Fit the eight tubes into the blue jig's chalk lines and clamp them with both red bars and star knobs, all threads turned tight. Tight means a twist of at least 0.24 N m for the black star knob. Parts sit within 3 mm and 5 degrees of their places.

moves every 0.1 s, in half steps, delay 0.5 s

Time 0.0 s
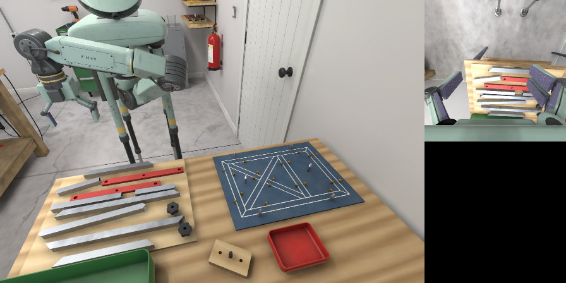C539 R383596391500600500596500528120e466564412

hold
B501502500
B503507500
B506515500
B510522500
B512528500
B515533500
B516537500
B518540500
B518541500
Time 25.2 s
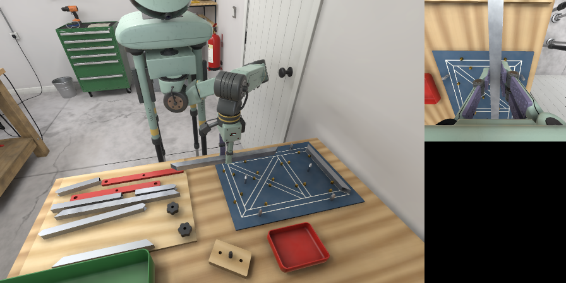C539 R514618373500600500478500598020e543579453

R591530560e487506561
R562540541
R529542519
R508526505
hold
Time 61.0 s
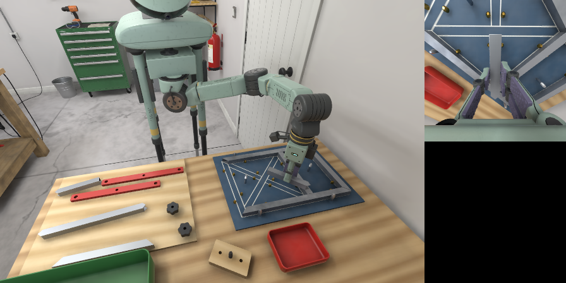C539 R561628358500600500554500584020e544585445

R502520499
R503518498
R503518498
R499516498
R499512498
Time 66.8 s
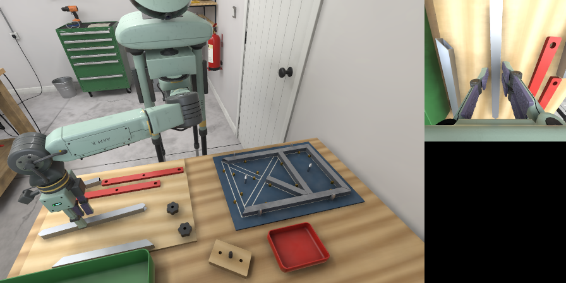C539 R405635326500600500469500595028e479577377

hold
hold
R500500500500500500473
hold
hold
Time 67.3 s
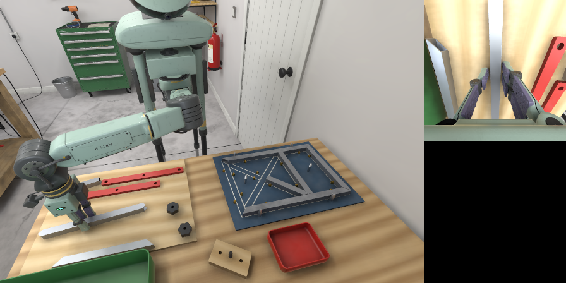C539 R405639326500600500469500595028e479579376

hold
hold
hold
hold
hold
hold
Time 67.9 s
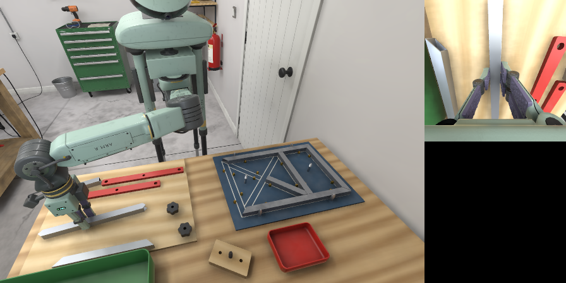C539 R405639326500600500469500595020e480579377

hold
R500472500
R504444500
R525416505500498500500
R550410515500496500500
R582426523500492500500e570484531
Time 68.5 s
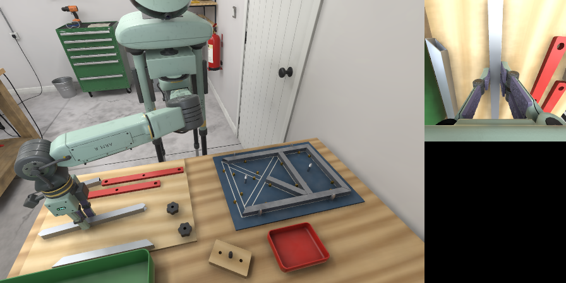C539 R405639326500600500469500595020e480579377

R607454529500490500500e590498537
R624480529502486499500
R628490532502484499500
R627496535502482499500
R624498534502480499500
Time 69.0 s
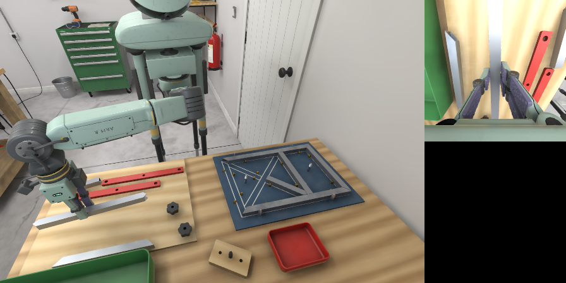C539 R410624327500600500468500595020e483572380

R627500535502478499500
R625500536502478499500
R627500535502478499500
R626500533502478499500
R626500533502478499500
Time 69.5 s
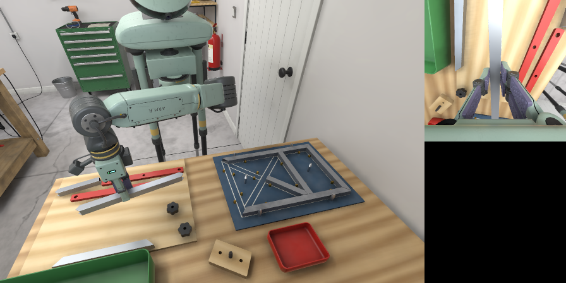C539 R440617335499600499456501590020e508572394

R623500532502478499500
R627498535502478499500
R624498534502480499500
R624500534502480499500
R623500532502480499500e521498572
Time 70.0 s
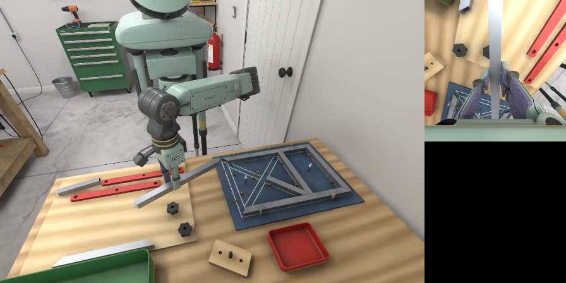C539 R474618345500600499439500579020e528573415

R626504533499482498500e516498568
R624508534499484498500
R613522532502488499500
R600536526502490499500
R563544516
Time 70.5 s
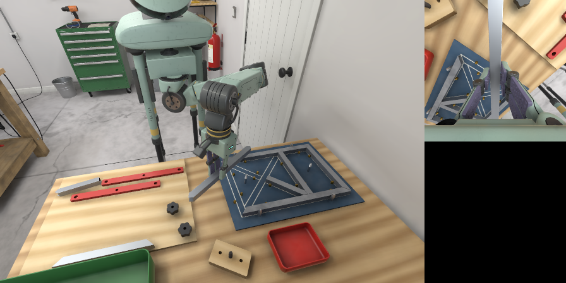C539 R506618354499600500425500566020e539576436

R529542508
R506526501
hold
hold
hold
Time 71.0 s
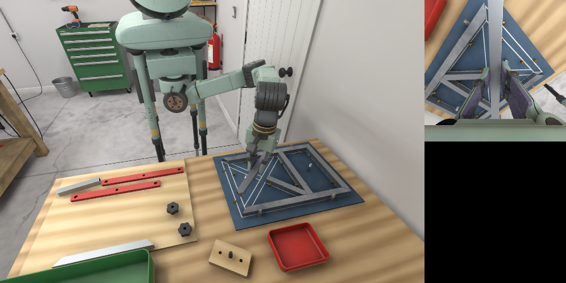C539 R537622362499600500417499556020e543579450

hold
hold
hold
hold
R500516500500498500500
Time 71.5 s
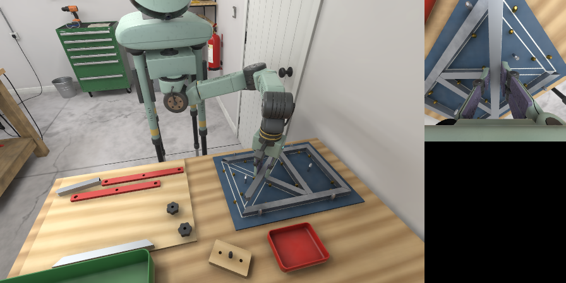C539 R540628363500600500417500555020e544582452

R500530500
R501534502
R501524502
R501520502502498499500
R504518500
R504516500500498500500
R503514501
R501512502
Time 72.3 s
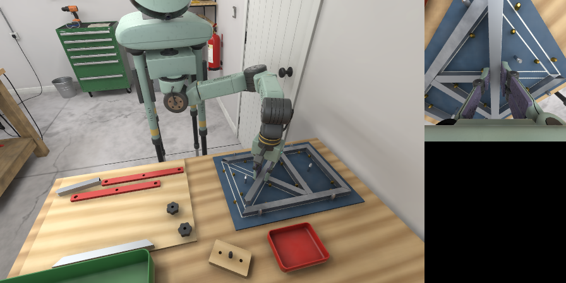C539 R541633363500600500416500555020e545585453

R500508500
R500504500
hold
hold
R498502501500500500510
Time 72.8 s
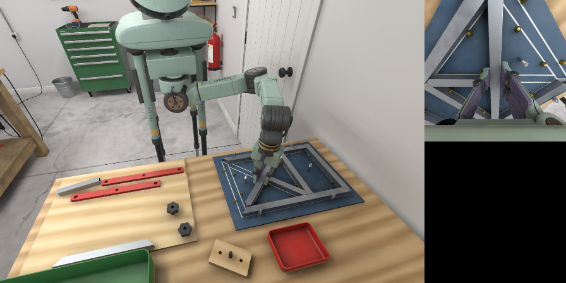C539 R541639363500600500416500554020e546587453

R498502501500500500507
R500500500
hold
hold
hold
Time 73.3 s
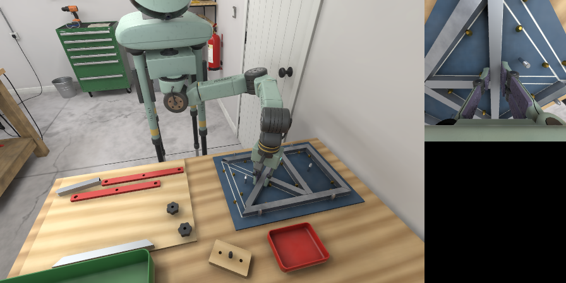C539 R541640363500600500416500553020e546588453

R500474500
R496444500
R476416499
R447410499500502500500
R413430499500506500500
R387456499500510500500
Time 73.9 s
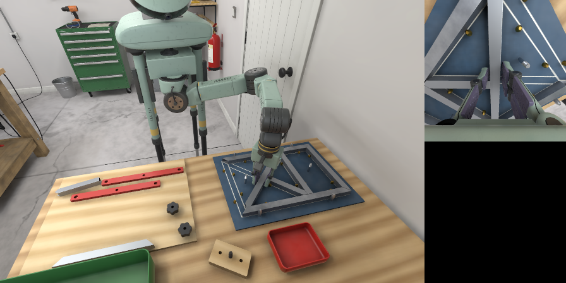C539 R541640363500600500416500554027e546588453

R377480498500510500500
R372492497500512500500
R367498498501514502500
R370500498501514502500
R372502497501516502500
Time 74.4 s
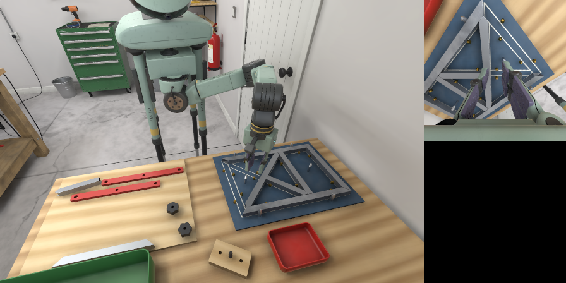C539 R530621363500600500417500555027e543578451

R370502498501516502500
R370500498499516503500e477512417
R367500498499518503500e470514410
R372502497499518503500e456498414
R370502498500518500500e447500408
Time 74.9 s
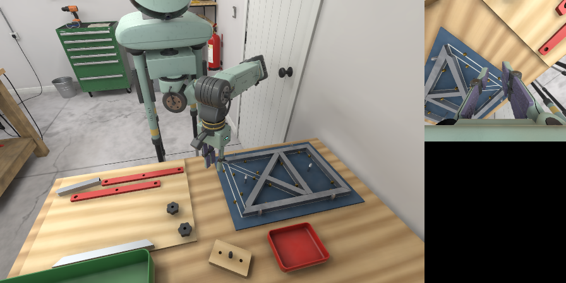C539 R497618362501600500423501564027e539572441

R370500498500518500500e440512400
R372500497499516503500e431506409
R373500499499516503500
R369500499498516501500e410502416
R370500498500516500500e404516414
